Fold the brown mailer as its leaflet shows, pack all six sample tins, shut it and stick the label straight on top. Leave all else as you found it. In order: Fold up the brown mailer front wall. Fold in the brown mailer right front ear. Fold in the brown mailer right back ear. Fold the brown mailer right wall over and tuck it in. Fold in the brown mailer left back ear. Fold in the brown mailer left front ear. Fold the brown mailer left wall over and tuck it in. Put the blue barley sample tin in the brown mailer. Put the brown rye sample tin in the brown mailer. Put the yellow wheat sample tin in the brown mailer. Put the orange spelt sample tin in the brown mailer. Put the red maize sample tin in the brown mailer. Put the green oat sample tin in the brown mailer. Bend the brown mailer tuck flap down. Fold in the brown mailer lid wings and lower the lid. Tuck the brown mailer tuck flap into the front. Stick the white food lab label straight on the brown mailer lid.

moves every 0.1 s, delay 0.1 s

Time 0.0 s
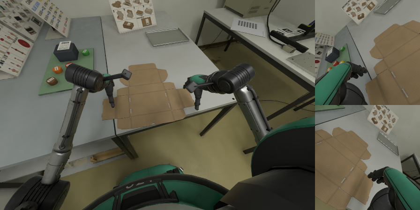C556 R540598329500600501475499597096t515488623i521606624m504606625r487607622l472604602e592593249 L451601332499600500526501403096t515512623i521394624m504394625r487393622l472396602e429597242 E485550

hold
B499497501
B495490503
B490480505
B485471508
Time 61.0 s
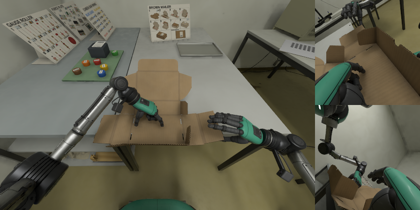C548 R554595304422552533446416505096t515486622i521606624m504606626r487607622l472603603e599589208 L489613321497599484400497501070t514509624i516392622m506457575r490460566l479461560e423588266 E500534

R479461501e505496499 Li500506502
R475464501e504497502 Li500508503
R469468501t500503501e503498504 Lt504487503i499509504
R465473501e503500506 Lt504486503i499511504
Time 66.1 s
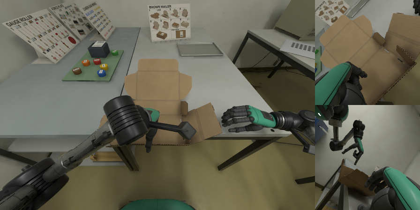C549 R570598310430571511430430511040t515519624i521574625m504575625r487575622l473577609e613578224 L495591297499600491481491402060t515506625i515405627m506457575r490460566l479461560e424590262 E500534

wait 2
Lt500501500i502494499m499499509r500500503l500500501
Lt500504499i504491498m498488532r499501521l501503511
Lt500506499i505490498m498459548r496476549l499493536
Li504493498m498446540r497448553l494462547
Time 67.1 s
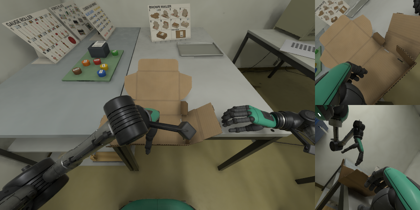C549 R570598310430571511430430511040t515519624i521574625m504575625r487575622l473577609e613578224 L495591297499600491481491402096t515512623i520397625m504397626r487400623l471403606e424590262 E500534

hold
hold
hold
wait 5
R494501500 L500519496
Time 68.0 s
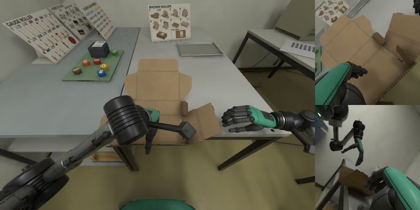C549 R570598310430571511430430511040t515519624i521574625m504575625r487575622l473577609e613578224 L495591297499600491481491402096t515512623i520397625m504394625r487393622l472396602e424590262 E500534

R487503500 L500539494
R483505500 L499547500
R483505501 L500543507
R483505501 L500532508
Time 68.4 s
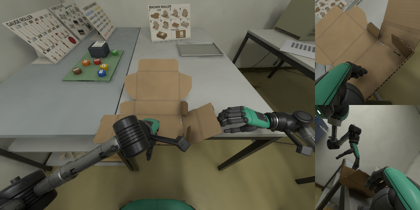C549 R565600310431571511430430511040t515519624i521574625m504575625r487575622l473577609e612579224 L494605297498600491481491402096t515512623i520396625m504394625r487393622l472396602e419593255 E500534

R483503501 L499520504500501500500
R483495500 L497507502499507500500
R484488501 L493505502496514501500
R483485501e503497500 L491504503495518502500m501497501e483489504
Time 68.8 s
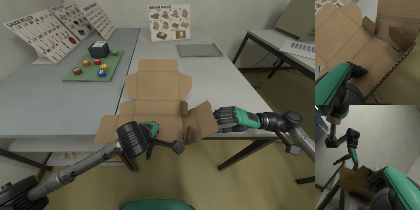C548 R558600311430571511430430511040t515519624i521574625m504574625r487575622l473577609e610581224 L494611300498600492475491404096t515512623i520396625m503395624r487393622l472396602e415593252 E500534

R482484501e503497501 L491504503494518502500e484488505
R481485501e501499501 L491503503493518502500m501496502
R480487501e500500502 L491503503493518502500m501495502
R479490501e499501503 L491503504494518503500
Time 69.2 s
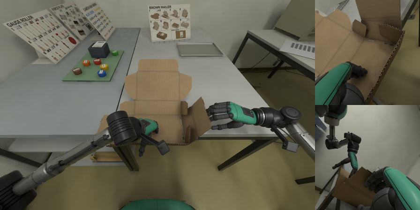C548 R550593311431571511430430511040t515519624i521574625m504574625r487575622l473577609e611580224 L490610301493599489451487414096t515512623i520396625m504396625r487393622l472396602e408588254 E500534

R478491501e498502504 L492504504494519504500m501495501
R477493501e497503504 L492504505494519504500m501495500
R477495502e497503505 L492504505493518504500t499500500m501494500
R476497502e496504506 L492504505494518504500
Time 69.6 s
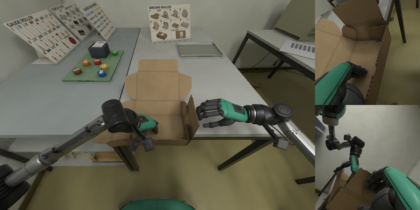C548 R541590311431571511430430511040t515519624i521574625m504574625r487575622l473577609e610581226 L487610303486598488431481430096t516512623i520396625m504395626r487393622l472396602e405584256 E500534

R477497502501500499500e497503507 L493504504494517504500
R483497503500498494500 L495505503495512504500
R489498505499496488500 Lm501495500
R492499506498495485500i500504501
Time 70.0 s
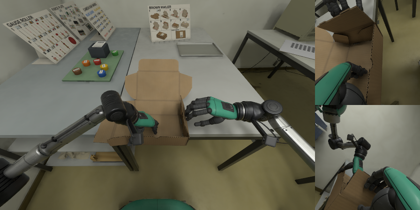C548 R533589311435575509426434510039t515519624i521571624m504574625r487575622l473577609e610581230 L485609305480597488420477445096t518513623i520396625m503393625r487393622l472396602e404581260 E500534

R491501506498495484500i500505501 Lt496499499m502496500
R490504505499495484500 Lt496498499
R489506504499494484500i500505501 Lt496498499
R489510504499493485500 L499506499t497498500
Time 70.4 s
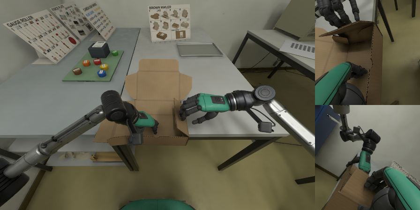C548 R530590313453588503412453505040t515519624i521574625m504574625r487575622l473577609e612576241 L485609305480597488420477445096t516511622i520396625m503393625r487393622l472396602e404581260 E500534

R490512504500494486500 Lt497497501
R494509503500496491500 Lt497495501m502497500
Lt497496501
R500502501500500499500
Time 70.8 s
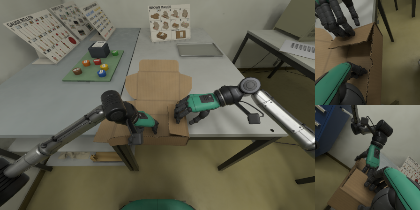C548 R527594314467595499405467498041t515519624i521576626m504574625r487575622l473577609e609575250 L485609305480597488420477445096t516509623i520396625m503392625r487393622l472396602e404581260 E500534

Lm503498501
Ri500499500
hold
Ri500498500
R500501501 Lm503499501
Ri500498500m499501501
Ri500497500
hold
Lm503500500
